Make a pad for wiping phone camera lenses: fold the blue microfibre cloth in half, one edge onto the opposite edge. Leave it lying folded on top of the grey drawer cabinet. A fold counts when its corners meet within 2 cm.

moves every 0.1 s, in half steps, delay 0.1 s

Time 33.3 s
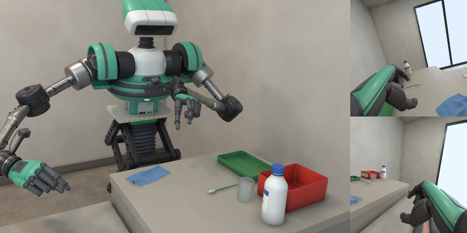C516 R426609449574567509554450432027t515518624i515576626m506544574r490540566l479540559e372572539 L505585520491576436445550567034t515487625i515420625m506456575r490460566l478461559e562595611

R553476558507486522500t500505500i500493500 L463524491514498514500t501490500i500512500
R564474570508486524500t500505500i500493500 L459530489517498517500t500489500i500511500
R571478579508484524500t500504500 L457532489519498518500t500491500i500504500
R573484580509484522500t500504500 L459532489519498518500t500496500i500503500
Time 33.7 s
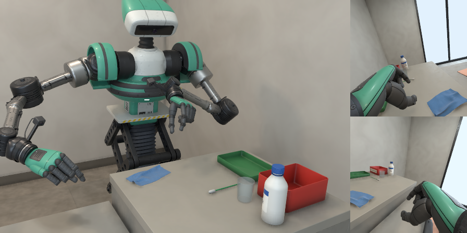C516 R435606460563576518566461435018t515523624i515569626m506544574r490540566l479540559e365563543 L499589518485581443441539570020t515478625i515431625m506456575r490460566l478461559e556598607

R573490580509484522500t500502500i500496499 L462532488519498518500t500497499i500503499e463508478
R573492580509484522500t500502500i500500499 L466534490519496518500t501488497i502514497m500500498r500500498l500499499e466506481
R573496580508484524500 L467534490519496518500t500497499i500502500m500500499r500500501l501500500
R574502578510484525500 L467534492519498518500t501490497i501508498m500500498r500500499l501500499
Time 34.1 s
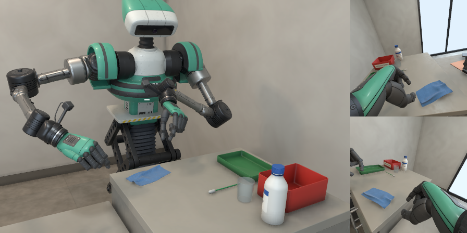C516 R449604477547583529578476442013t515526624i515565625m506544574r490540566l479540559e362557545 L491596516476585454435521573010t515471624i516436624m506456574r490460565l478461559e548600602

R574506578510482525500 L471536492519498518500t499505502i498493502m500500501r500500501l500500501
R571510575510482525500 L476536491519498518500i499495501l500500501
R551510553508488520500 L485528495514498514500t499507502
R531508531506492513500 L490518498510498508500
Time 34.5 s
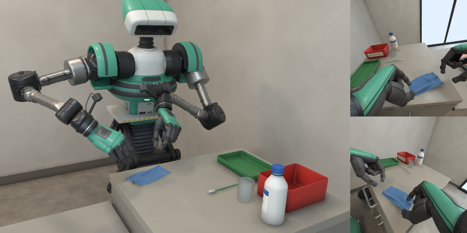C516 R462605494527588539587495451013t515527624i515566625m506544575r490540566l479540559e365560541 L484604515466587465432503574009t515470624i515436625m506456574r490460566l479461559e541602601

R520506520504494508500e515490482 L496512499507498505500
R518504520502494505500e511472483 L496510499505498504500
R519502518502496505500e509456482 L496510499504500506500
R519506518504496508500e515452478 L496510499504500506500
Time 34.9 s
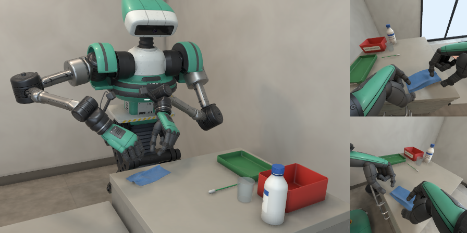C516 R467607499518589543589503455013t515527624i515566625m506544575r490540566l479540559e368559538 L483607514462587470432495573012t515473625i515434625m506456574r490460566l479461560e539603601

R517506517504494508500e516450478 L496510499506500507500
R519508518504494508500e521450478 L496512499506498507500
R524512522505492510500e534442470 L496518499510498508500
R527516525505492515500e544442467 L498526499512498509500
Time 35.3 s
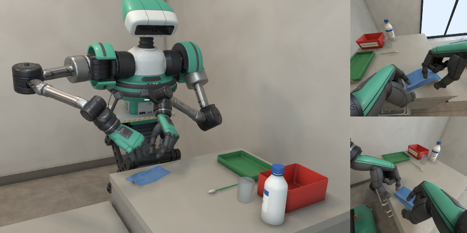C516 R471608503512588545591508459013t515527624i515566625m506544575r490540566l479540559e372549533 L482609514458587473432489572012t515473625i515434625m506456574r490460566l479461560e538604601

R520518520502494511500e537460475 L500526500
R514518514e522482487 L502522501501500503500
R507518511 L499524502
R506510507 L500518500
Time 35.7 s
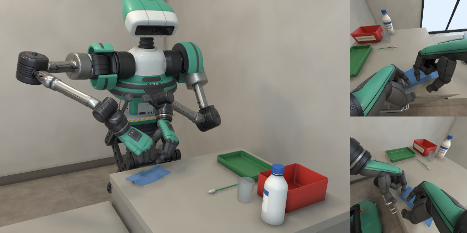C516 R475612507504588548592516463013t515527624i515566625m506544575r490540566l479540559e379541529 L481615514455586477432483571012t515473625i515434625m506456574r490460566l479461560e537605602

R502512505 L500520500
R502508501 L502518501
R500504500
L500506500
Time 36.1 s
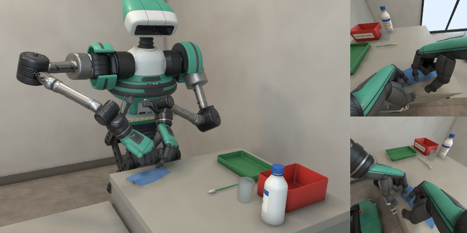C516 R476614508504588547592516463013t515527624i515566625m506544575r490540566l479540559e379541528 L481618514455586477432483571012t515473625i516435625m506456574r490460566l479461560e537606604

Li499498501
Li499497501
R502500501
R504506506 L499508502i498496501
R507514511e511494493
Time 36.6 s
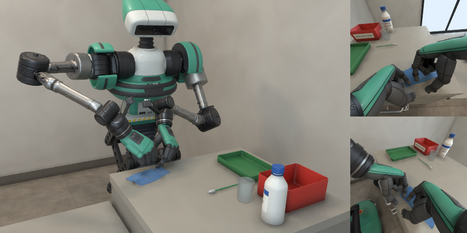C516 R476614508504588547592515463013t515527624i515566625m506544575r490540566l479540559e379541528 L481618514455586477432483571012t515473625i516436625m506456574r490460566l479461560e537606604

R507520509 L499512502i498495501e502500501
R505520504
R502518501 L499514502i498494501
R500518500
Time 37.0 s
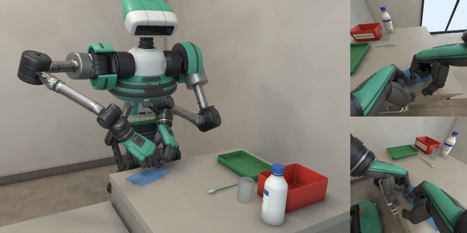C516 R477618510504588547592515463013t515527624i515566625m506544575r490540566l479540559e381540527 L481618514455586476432484571011t515473625i515436625m506456574r490460566l479461560e538606604

R501510498 Li498493501
Ri500500501 Li498493501
Li498492501
Ri499502501
Li498492502
R500498500 Li498491502
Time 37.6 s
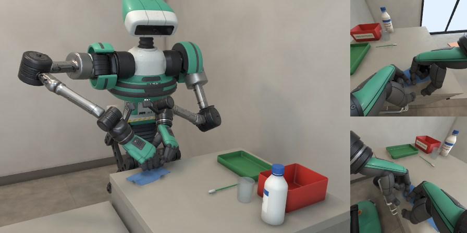C516 R477619510505588547592515463012t515527624i516564625m506544575r490540566l479540559e382541527 L481618514455586476432484571012t515473625i515436625m506456574r490460566l479461560e538606604

R501494498i499503501
R502496494
R503500492 Li497491502
R502508494i500499499 Li497490502
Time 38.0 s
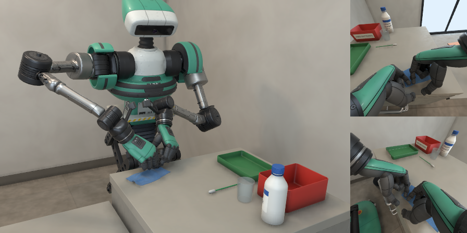C516 R477619510504588547592515463013t515527624i515567626m506544575r490540566l479540559e382541527 L481618514455586476432484571012t515473625i515436625m506456574r490460566l479461560e538606604

R499512496
R495510492
R489508490 Li497489501
R482508485
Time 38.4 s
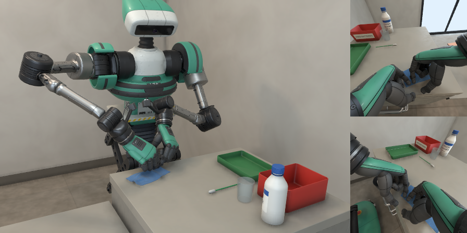C516 R477619509505588547592515463012t515527624i516565625m506544575r490540566l479540559e382541526 L481618514454586476432484572012t515473625i515435626m506456574r490460566l479461560e538606604

R478508479
R476508478
R474508473i498499500 Li497489501
R475508476i498500500
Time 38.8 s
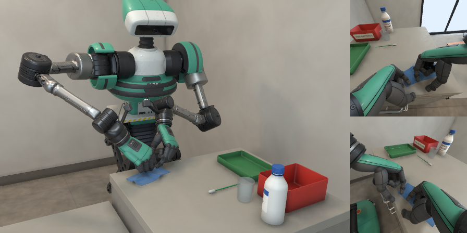C516 R474619506505588547592514463013t515527624i516567625m506544575r490540566l479540559e381542527 L481618514454586476432484572012t515473625i515434625m506456574r490460566l479461560e537606604

R475508476
R477508477i497499500
R479508482
R486508486
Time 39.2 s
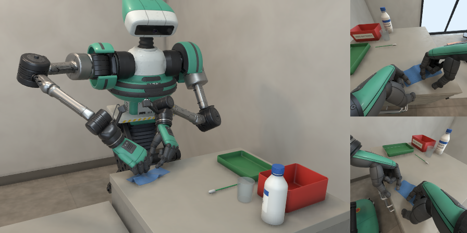C516 R470619502505588547592514463013t515527624i515566625m506544575r490540566l479540559e380543528 L481618514454586476432484572013t515473625i515434625m506456574r490460566l479461560e537606604

hold
Ri498499500
hold
R494508493
R491508490i498501500 Li496489501
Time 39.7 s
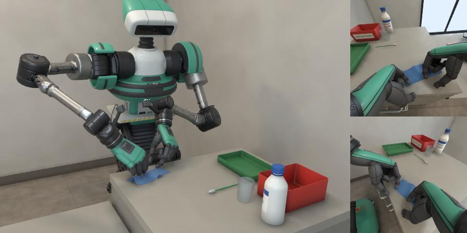C516 R469619501505588547592514463012t515527624i515565625m506544575r490540566l479540559e379543528 L481618514454586476432484572013t515473625i515434625m506456574r490460566l479461560e538606604

R488506485
R486506480
R486506476i498502500
R484506475
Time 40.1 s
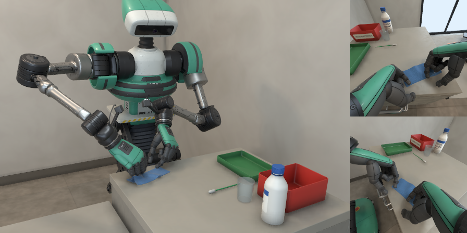C516 R468619499505588547592515463012t515527624i515565625m506544575r490540566l479540559e379543528 L481618514454586476432484572013t515473625i515434625m506456574r490460566l479461560e537606604

R479506475
R477506475i498503500
R477506475i498503500
R479506477
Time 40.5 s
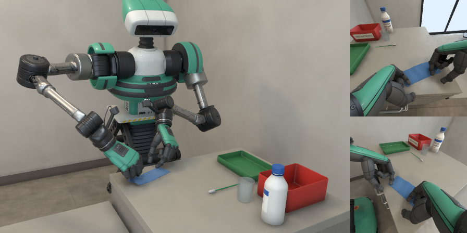C516 R465619495505588547592515463012t515527624i515565625m506544575r490540566l479540559e379544528 L481618514454586476432484572013t515473625i515434625m506456574r490460566l479461560e537606604

R480506478
R482506480
R483506483
Ri498502501
